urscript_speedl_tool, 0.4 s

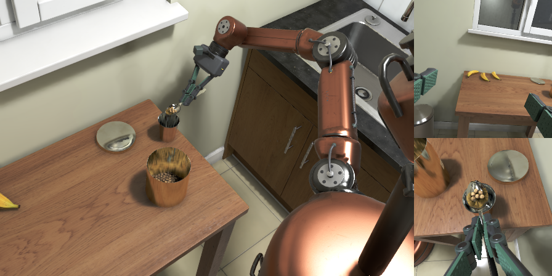R 77 1142 1090, -45 79 -43, -73 -4 68, 5. L -147 969 18, -56 7 83, 83 12 55, 138. Camera 2034, 10 77 63, 99 -13 0

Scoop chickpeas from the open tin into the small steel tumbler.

speedl(in_tool([0.013, -0.007, 0.001, -0.15, -0.63, -0.11]), a=5) # right
rq_move(255) # right
speedl(in_tool([0.000, 0.000, 0.000, 0.00, 0.00, 0.00]), a=5) # left
rq_move(0) # left
